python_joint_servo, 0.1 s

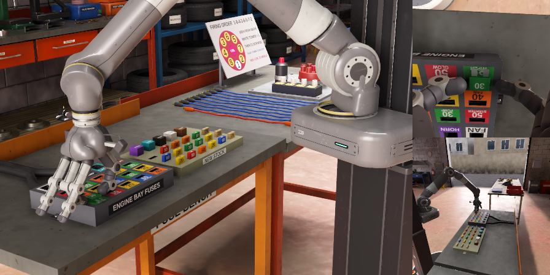R joints 24 42 -1 93 -13 52 -60, 602 -243 23, 0 0 -100, 93 36 0, 41, tips 0 -34 157, 30 119 162, 0 31 160, -30 122 159. Torso joints 774. Base. Camera 1146 989 563, -55 -79 -29, -82 58 -2
arm.servo_j([0.412, 0.739, -0.014, 1.623, -0.225, 0.908, -1.045])
arm.gripper.move(0.041)
arm.move_thumb(0.000, -0.034, 0.157)
arm.move_index(0.030, 0.119, 0.162)
arm.move_middle(0.000, 0.031, 0.160)
arm.move_ring(-0.030, 0.122, 0.159)
torso.move(0.774)
base.move(0.000, 0.000, 0.000)

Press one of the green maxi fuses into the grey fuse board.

arm.servo_j([0.412, 0.740, -0.014, 1.622, -0.226, 0.910, -1.046])
arm.move_thumb(0.000, -0.033, 0.157)
arm.move_index(0.030, 0.122, 0.159)
arm.move_ring(-0.030, 0.126, 0.156)
